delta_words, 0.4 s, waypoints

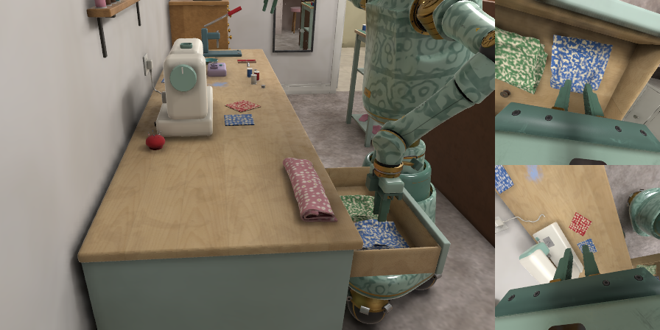R 81 174 1653, -26 97 0, 95 26 -17, 20. L 348 598 890, 0 100 -2, 7 -2 -100, 24. Base. Camera 686, 0 46 89, 100 0 0

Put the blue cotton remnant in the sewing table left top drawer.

R right 0 L left 1 down 54 near 32 tipaway 1 open 7 B500500500
